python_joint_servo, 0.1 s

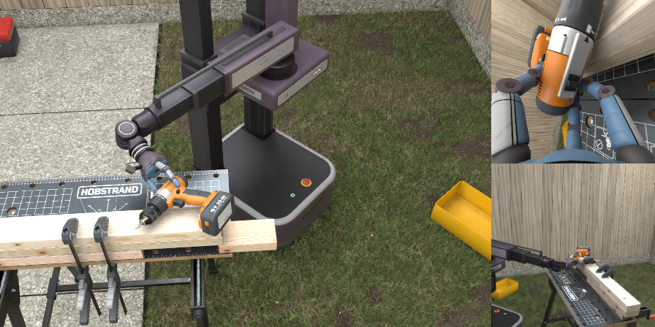R joints 94 112 125 75 -86 90, 243 -705 891, 96 -12 -26, -26 1 -97, 35, tips 0 -55 149, 8 8 148, -8 8 147. Torso joints 474. Camera 1116 -1350 2145, -46 50 -73, 75 66 -1
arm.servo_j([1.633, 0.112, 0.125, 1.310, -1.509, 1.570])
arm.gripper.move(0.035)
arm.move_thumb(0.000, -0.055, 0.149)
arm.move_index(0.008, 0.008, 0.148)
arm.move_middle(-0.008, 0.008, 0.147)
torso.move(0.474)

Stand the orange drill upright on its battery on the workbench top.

arm.servo_j([1.637, 0.112, 0.125, 1.292, -1.516, 1.581])
arm.gripper.move(0.020)
arm.move_thumb(0.000, -0.021, 0.143)
arm.move_index(-0.002, -0.009, 0.139)
arm.move_middle(-0.008, -0.010, 0.142)
